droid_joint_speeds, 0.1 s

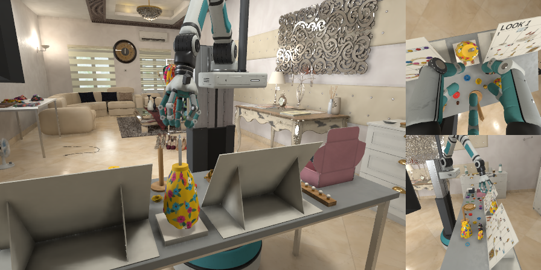R joints 41 37 105 0 22 114, 515 -391 349, 22 -19 -96, -89 -43 -12, 60, tips 0 -38 146, 36 -12 147, 22 31 147, -22 31 147, -36 -12 146. Torso joints 878. Base. Camera 1229 -603 493, -90 37 -24, 38 92 1

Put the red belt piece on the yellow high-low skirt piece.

[0.12, -0.31, 0.89, 0.27, -1.15, -0.26, 0.62, 0.000, 0.000, 0.000, 0.000, 0.000, 0.000, 0.000, 0.000, 0.000, 0.000, 0.000, 0.000, 0.000, 0.000, 0.000, 0.000, 0.000, 0.000, 0.00]
